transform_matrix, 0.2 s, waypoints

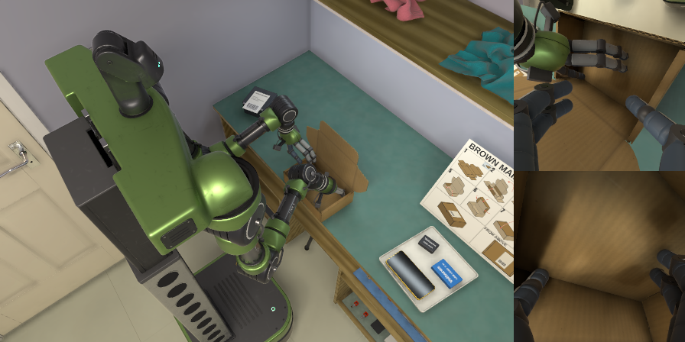R 521 -33 779, 29 25 -93, -61 80 2, 117, tips 0 -67 145, 12 70 145, -12 65 147. L 501 65 887, 10 -64 -76, -12 75 -65, 59, tips 0 39 145, 12 -38 146, -12 -38 147. Base. Camera -48 -636 2121, 25 52 -82, 82 -57 -11
right matrix: -0.742 -0.606 0.287 0.521 -0.553 0.795 0.247 -0.033 -0.378 0.025 -0.925 0.779; gripper: 0.117; thumb: 0.000 -0.067 0.145; index: 0.012 0.070 0.145; middle: -0.012 0.065 0.147
left matrix: -0.987 -0.122 0.103 0.501 -0.160 0.749 -0.643 0.065 0.001 -0.651 -0.759 0.887; gripper: 0.059; thumb: 0.000 0.039 0.145; index: 0.012 -0.038 0.146; middle: -0.012 -0.038 0.147
base: 0.000 0.000 0.000

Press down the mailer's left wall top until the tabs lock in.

right matrix: -0.745 -0.606 0.278 0.521 -0.552 0.795 0.253 -0.033 -0.374 0.035 -0.927 0.766; gripper: 0.114; thumb: 0.000 -0.065 0.145; index: 0.012 0.065 0.147
left matrix: -0.988 -0.110 0.103 0.503 -0.151 0.736 -0.660 0.060 -0.003 -0.668 -0.744 0.869; gripper: 0.060; thumb: 0.000 0.040 0.145
